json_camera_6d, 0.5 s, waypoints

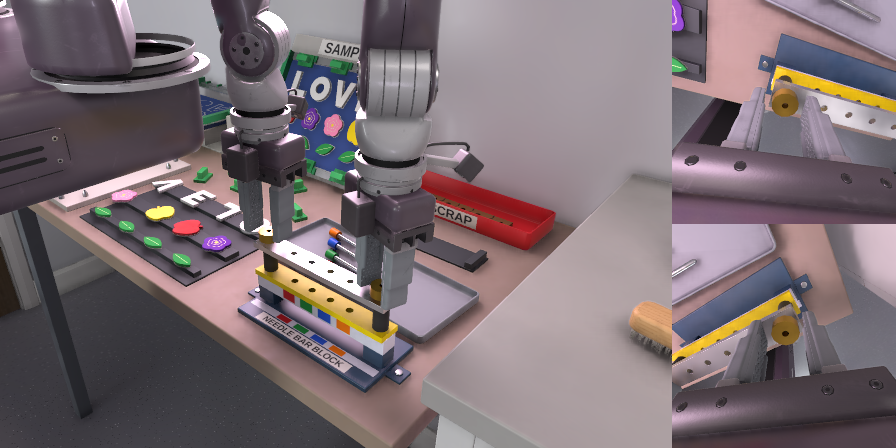R 50 66 600, -2 88 48, 50 43 -75, 38. L -88 1 701, 0 88 48, 82 28 -51, 38. Base. Camera 1239, 1 -88 -48
{"right": {"position": [0.050, 0.066, 0.600], "rotation": [0.866, -0.224, 0.447, 0.500, 0.426, -0.754], "gripper": 0.038}, "left": {"position": [-0.088, 0.001, 0.701], "rotation": [0.577, -0.387, 0.719, 0.817, 0.277, -0.506], "gripper": 0.038}, "base": [0.000, 0.000, 0.000]}

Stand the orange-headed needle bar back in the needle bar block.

{"right": {"position": [0.049, 0.052, 0.592], "rotation": [0.865, -0.224, 0.448, 0.500, 0.426, -0.754], "gripper": 0.038}, "left": {"position": [-0.079, -0.047, 0.711], "rotation": [0.497, -0.500, 0.709, 0.839, 0.067, -0.541], "gripper": 0.030}, "base": [0.001, 0.001, 0.000]}
